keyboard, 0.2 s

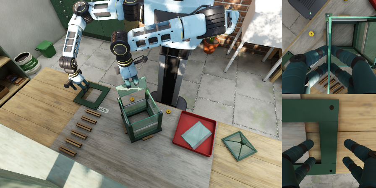R -427 757 622, -5 100 2, -92 -5 39, 52, tips 19 -34 131, 19 34 131, -19 34 131, -19 -34 131. L -71 533 454, 7 100 2, 37 -1 -93, 0, tips 19 6 131, 19 -6 131, -19 -6 130, -19 6 130. Camera 810, -4 80 59, 100 5 0

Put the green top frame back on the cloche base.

L> f3 w1
